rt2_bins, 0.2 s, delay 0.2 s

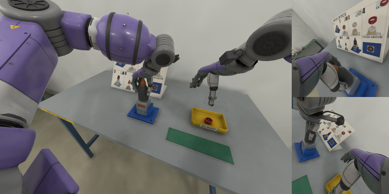R 563 30 1017, 0 0 -100, 77 64 0, 96, tips 15 -12 123, 21 106 124, 4 107 125, -13 107 121. L 520 265 971, 0 0 -100, -27 -96 0, 46, tips 15 -17 124, 21 -78 125, 3 -77 126, -12 -71 121. Base. Camera 186 45 1226, 68 43 -59, 53 -85 0

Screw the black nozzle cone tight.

0 128 128 128 128 128 128 0 128 128 128 128 128 128 128 128 128 128 128 128 128 129 129 127 127 43 173 128 128 128 128 128 128 128 128 128 128 128 128 128 128 128
